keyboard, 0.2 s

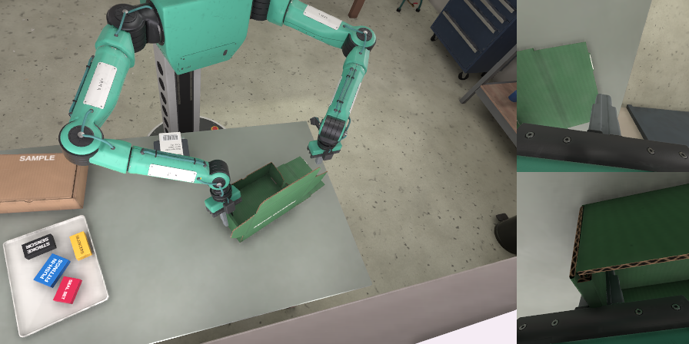R 74 1035 416, 25 91 -34, 80 0 60, 9. L 408 986 667, 12 99 4, 96 -13 26, 0. Base. Camera 1058, 15 85 51, 99 -17 0

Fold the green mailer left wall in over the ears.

R> x2 L> d7 f9 w5 q8 l1
